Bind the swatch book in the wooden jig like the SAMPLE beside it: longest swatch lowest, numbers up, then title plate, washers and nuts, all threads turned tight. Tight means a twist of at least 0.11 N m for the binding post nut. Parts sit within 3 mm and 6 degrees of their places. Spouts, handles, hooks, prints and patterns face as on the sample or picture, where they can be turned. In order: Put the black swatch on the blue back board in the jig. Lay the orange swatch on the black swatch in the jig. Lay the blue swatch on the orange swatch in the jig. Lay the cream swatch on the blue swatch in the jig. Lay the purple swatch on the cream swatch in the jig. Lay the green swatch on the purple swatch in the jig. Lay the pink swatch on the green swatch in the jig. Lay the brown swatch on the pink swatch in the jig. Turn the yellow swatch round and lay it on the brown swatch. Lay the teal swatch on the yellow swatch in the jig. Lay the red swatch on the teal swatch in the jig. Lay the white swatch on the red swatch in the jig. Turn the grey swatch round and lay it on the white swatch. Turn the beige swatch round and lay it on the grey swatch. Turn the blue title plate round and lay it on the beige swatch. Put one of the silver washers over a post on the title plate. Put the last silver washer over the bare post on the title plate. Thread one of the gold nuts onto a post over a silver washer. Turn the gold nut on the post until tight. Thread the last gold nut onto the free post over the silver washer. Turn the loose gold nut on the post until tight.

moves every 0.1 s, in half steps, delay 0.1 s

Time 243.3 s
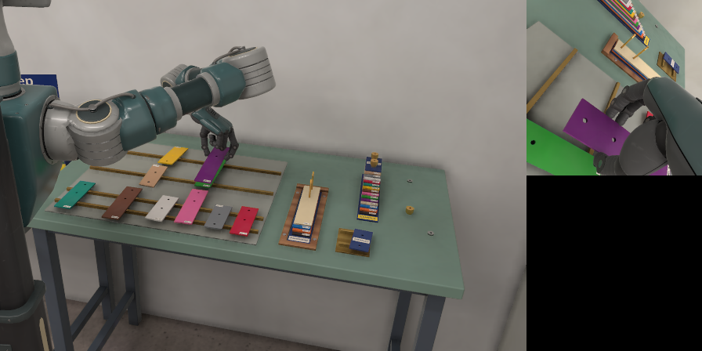C529 R484668586500600497598500480042t516517624i524574625m506574625r490540562l479539556e498592528

R590492454
R589494456
R589494456500500500500
R590494454
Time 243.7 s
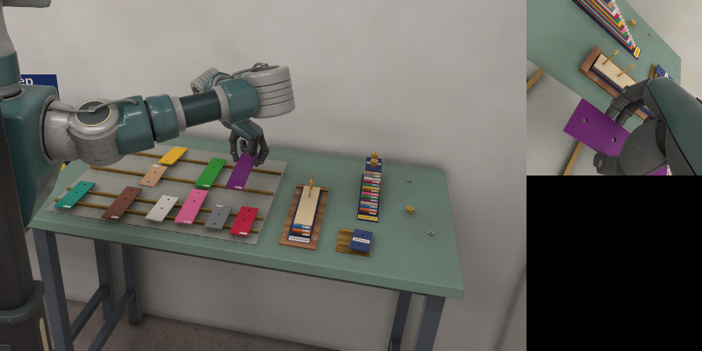C529 R504667576499600496598500480042t516517624i524574625m506574625r490540562l479539556e508596510

R588496453
R584502456498500499500
R578508462t499504500m500498500
R558506471
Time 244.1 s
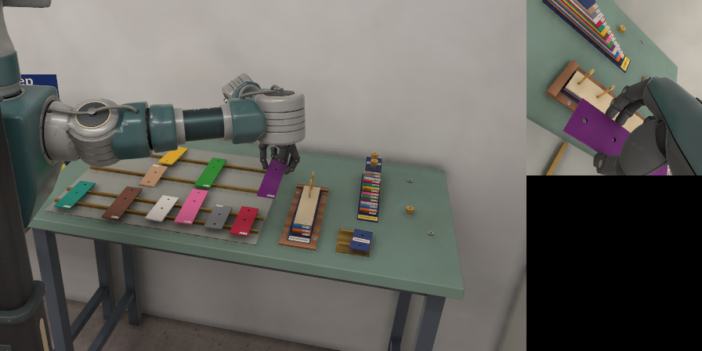C529 R521668568499600495598500481042t516517624i524574625m506574625r490540562l479539556e512603495

R537504479
R516502489
hold
R496498498
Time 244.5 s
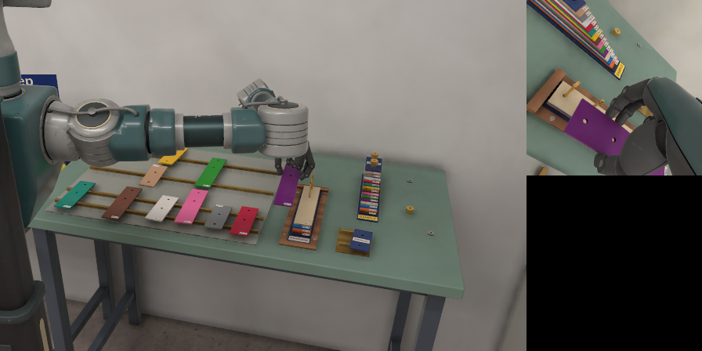C529 R526668566500600496598500481042t515517625i524574625m506574626r490540562l479539556e512605491

hold
R501498498
R512498503
R524498506499500502500
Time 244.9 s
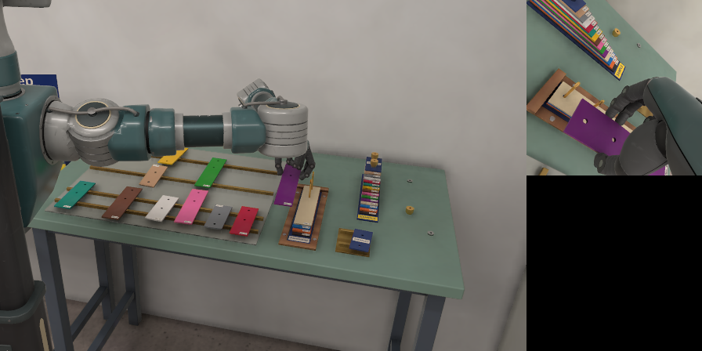C529 R527668566500600495598499480042t515517625i524574625m506574626r490540562l479539556e512605491

R537500510
R545500511497500501500
R545502513497500501500
R538502512497502501500
